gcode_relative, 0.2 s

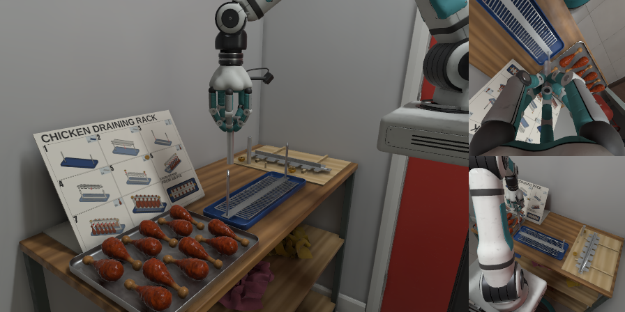R 501 303 1050, 0 -1 -100, 4 100 -1, 12, tips 0 -15 147, 14 -5 147, 8 12 147, -8 11 147, -13 -4 146. Base. Camera -10 964 1234, 57 -76 -30, -80 -60 2

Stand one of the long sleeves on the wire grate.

G91 G1 X-2.2 Y7.9 Z-3.6 A-0.1 B-0.2 C1.9 S0.0
